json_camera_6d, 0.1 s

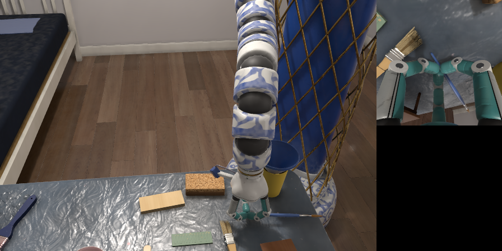R 151 234 868, 4 84 54, 86 -31 41, 2, tips 0 -8 132, 9 5 132, -8 2 133. Camera 732, 0 -80 -60
{"arm": {"position": [0.151, 0.234, 0.868], "rotation": [-0.515, -0.447, 0.732, 0.856, -0.311, 0.413], "gripper": 0.002, "thumb": [0.000, -0.008, 0.132], "index": [0.009, 0.005, 0.132], "middle": [-0.008, 0.002, 0.133]}}

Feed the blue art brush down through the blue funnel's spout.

{"arm": {"position": [0.143, 0.221, 0.833], "rotation": [-0.548, -0.418, 0.724, 0.836, -0.287, 0.467], "gripper": 0.001, "thumb": [0.000, -0.004, 0.128], "index": [0.001, 0.000, 0.127], "middle": [0.001, 0.000, 0.127]}}
